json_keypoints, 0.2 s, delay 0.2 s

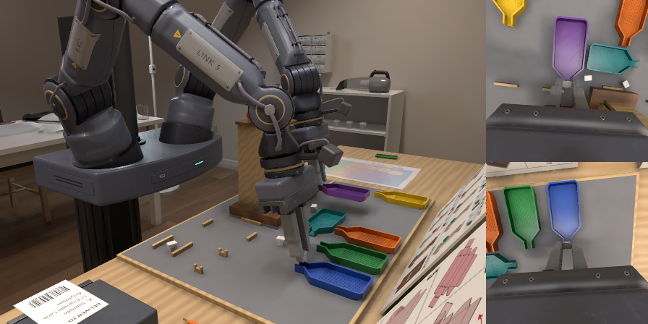R 612 -205 51, 25 -1 -97, -3 -100 0, 16. L 524 73 73, 26 -3 -97, 3 -100 4, 16. Base. Camera 853 -721 354, -54 80 -28, 83 56 -1
{"right": {"points": [582.4, -204.5, 167.4, 612.4, -187.5, 51.1, 611.2, -223.1, 51.0]}, "left": {"points": [493.1, 76.5, 188.4, 524.6, 55.0, 73.2, 523.6, 90.6, 71.8]}, "base": [0.0, 0.0, 0.000]}

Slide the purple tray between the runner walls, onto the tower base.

{"right": {"points": [582.5, -204.4, 167.3, 612.3, -195.3, 51.0, 611.6, -215.3, 50.9]}, "left": {"points": [397.6, 97.2, 201.0, 427.8, 83.2, 85.3, 426.0, 103.5, 84.2]}, "base": [0.1, 0.0, 0.000]}
